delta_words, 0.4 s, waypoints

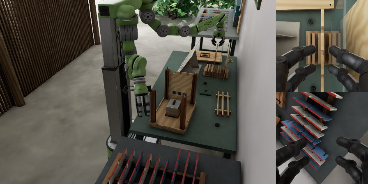R -1 731 952, 9 82 -57, -13 57 81, 46, tips 18 -31 147, 18 31 147, -18 31 147, -18 -31 147. L 659 790 1990, 10 94 32, 93 2 -35, 20, tips 18 18 147, 18 -18 147, -18 -18 147, -18 18 147. Base. Camera 1085, -2 54 84, 100 4 0

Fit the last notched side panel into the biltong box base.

R right 0 tipaway 0 close 1t500500500i500500500m500500500r500500500 L right 2 down 2 away 8 ccw 1 tipright 1 open 1t500500500i500500500m500500500r500500500 B500500500
